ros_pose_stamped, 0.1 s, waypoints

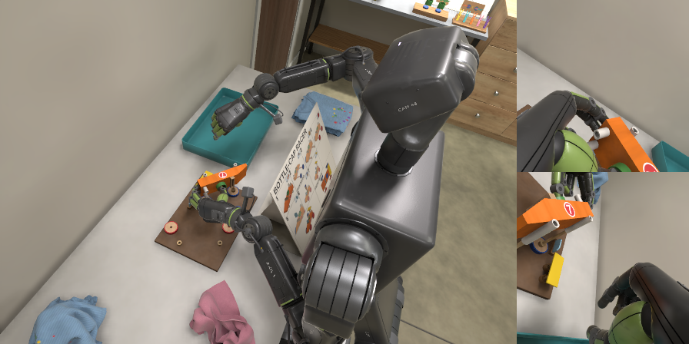R 481 -234 176, 41 -1 -91, 31 94 13, 13, tips 15 27 124, 15 67 125, 6 43 74, -10 40 66, -21 39 60. L 421 -40 143, 55 -74 -39, -81 -59 0, 51, tips 13 -12 124, 24 -79 125, 6 -76 125, -10 -42 58, -22 -41 52. Base. Camera 132 454 963, 17 -60 -78, -91 -40 11
right_pose: {position: {x: 0.4807, y: -0.2340, z: 0.1760}, orientation: {x: 0.168, y: 0.963, z: 0.029, w: 0.208}}
right_gripper: {position: 0.0131}
right_thumb: {thumb_x: 0.0153, thumb_y: 0.0269, thumb_z: 0.1242}
right_index: {index_x: 0.0154, index_y: 0.0670, index_z: 0.1254}
right_middle: {middle_x: 0.0061, middle_y: 0.0431, middle_z: 0.0743}
right_ring: {ring_x: -0.0097, ring_y: 0.0404, ring_z: 0.0659}
right_little: {little_x: -0.0210, little_y: 0.0392, little_z: 0.0596}
left_pose: {position: {x: 0.4209, y: -0.0403, z: 0.1429}, orientation: {x: 0.743, y: -0.377, z: 0.494, w: 0.249}}
left_gripper: {position: 0.0507}
left_thumb: {thumb_x: 0.0133, thumb_y: -0.0118, thumb_z: 0.1244}
left_index: {index_x: 0.0241, index_y: -0.0785, index_z: 0.1254}
left_middle: {middle_x: 0.0065, middle_y: -0.0765, middle_z: 0.1250}
left_ring: {ring_x: -0.0100, ring_y: -0.0418, ring_z: 0.0575}
left_little: {little_x: -0.0218, little_y: -0.0412, little_z: 0.0522}
base: {forward: 0.0000, left: 0.0000, turn_left: 0.000}

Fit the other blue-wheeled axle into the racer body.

right_pose: {position: {x: 0.4809, y: -0.2341, z: 0.1760}, orientation: {x: 0.169, y: 0.964, z: 0.031, w: 0.205}}
right_gripper: {position: 0.0140}
right_thumb: {thumb_x: 0.0155, thumb_y: 0.0270, thumb_z: 0.1242}
right_index: {index_x: 0.0145, index_y: 0.0664, index_z: 0.1259}
right_middle: {middle_x: 0.0057, middle_y: 0.0434, middle_z: 0.0738}
right_ring: {ring_x: -0.0097, ring_y: 0.0402, ring_z: 0.0650}
right_little: {little_x: -0.0207, little_y: 0.0393, little_z: 0.0597}
left_pose: {position: {x: 0.4209, y: -0.0400, z: 0.1224}, orientation: {x: 0.744, y: -0.381, z: 0.492, w: 0.244}}
left_gripper: {position: 0.0356}
left_thumb: {thumb_x: 0.0141, thumb_y: -0.0190, thumb_z: 0.1242}
left_index: {index_x: 0.0230, index_y: -0.0747, index_z: 0.1256}
left_middle: {middle_x: 0.0063, middle_y: -0.0729, middle_z: 0.1248}
left_ring: {ring_x: -0.0105, ring_y: -0.0412, ring_z: 0.0582}
left_little: {little_x: -0.0210, little_y: -0.0404, little_z: 0.0528}
base: {forward: 0.0003, left: 0.0003, turn_left: 0.000}
